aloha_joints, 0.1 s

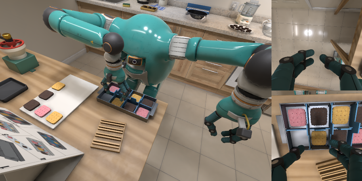R joints 133 34 -79 98 107 -87 -4, 417 73 70, 0 1 -100, -12 99 1, 57, tips 0 -37 146, 12 37 146, -12 37 147. L joints 142 107 -96 99 102 -107 116, 435 481 152, -2 11 -99, 11 -99 -11, 12, tips 0 15 145, 12 -14 146, -12 -14 146. Torso joints 366. Base. Camera 758 337 510, -65 -31 -69, -50 86 8
[2.477, 1.869, -1.683, 1.723, 1.786, -1.860, 2.026, 0.09, 0.000, 0.015, 0.145, 0.012, -0.014, 0.146, -0.012, -0.014, 0.146, 2.322, 0.591, -1.381, 1.702, 1.866, -1.515, -0.078, 0.45, 0.000, -0.037, 0.146, 0.012, 0.037, 0.146, -0.012, 0.037, 0.147, 0.366, 0.000, 0.000, 0.000]

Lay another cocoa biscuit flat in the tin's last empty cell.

[2.479, 1.869, -1.682, 1.723, 1.786, -1.863, 2.027, 0.09, 0.000, 0.015, 0.145, 0.012, -0.013, 0.146, -0.012, -0.013, 0.146, 2.319, 0.706, -1.395, 1.735, 1.885, -1.523, -0.158, 0.39, 0.000, -0.034, 0.145, 0.012, 0.034, 0.146, -0.012, 0.034, 0.147, 0.366, 0.000, 0.000, 0.000]
